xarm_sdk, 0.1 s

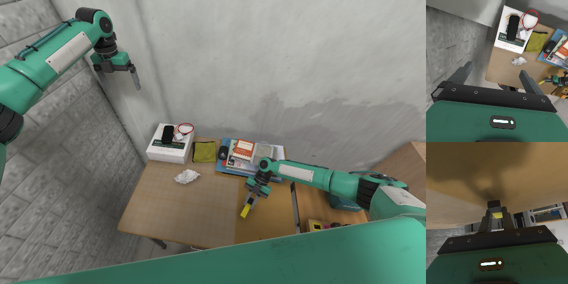R 399 -222 36, -53 47 -71, -66 -75 -1, 23. L 773 247 474, 1 1 -100, -20 -98 -1, 110. Base. Head -8 50. Camera 133 -12 858, 63 -9 -77, -15 -99 0
right.set_servo_cartesian([399.3, -221.6, 35.7, -179.5, 45.1, -41.2])
right.set_gripper_position(177)
left.set_servo_cartesian([772.6, 246.9, 473.6, -179.4, -0.2, -11.7])
left.set_gripper_position(850)
base.move(0.0, 0.0, 0.0)
head.move(-8.3, 50.4)

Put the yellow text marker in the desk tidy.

right.set_servo_cartesian([399.2, -221.8, 55.8, -179.5, 45.3, -41.2])
right.set_gripper_position(107)
left.set_servo_cartesian([772.7, 246.8, 473.6, -179.4, -0.2, -11.7])
base.move(0.1, 0.0, 0.0)
